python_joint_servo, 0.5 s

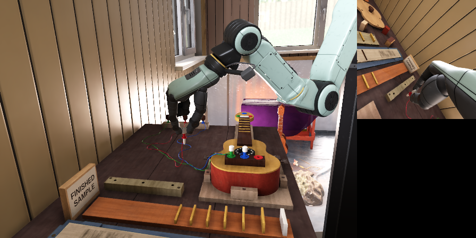R joints 3 23 106 -22 -91 7, 682 -100 186, 0 -22 -97, 93 -37 9, 0, tips 19 42 148, 22 69 150, 8 53 77, -13 51 68. Torso joints 709. Base. Camera 1000 447 397, -47 -84 -28, -87 50 -5
arm.servo_j([0.044, 0.397, 1.859, -0.385, -1.586, 0.131])
arm.gripper.move(0.000)
arm.move_thumb(0.019, 0.042, 0.148)
arm.move_index(0.022, 0.069, 0.150)
arm.move_middle(0.008, 0.053, 0.077)
arm.move_ring(-0.013, 0.051, 0.068)
torso.move(0.709)
base.move(0.000, 0.000, 0.000)

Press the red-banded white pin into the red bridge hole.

arm.servo_j([-0.140, 0.194, 2.178, -0.502, -1.761, 0.202])
arm.move_thumb(0.021, 0.052, 0.145)
arm.move_index(0.024, 0.058, 0.147)
arm.move_middle(0.008, 0.054, 0.075)
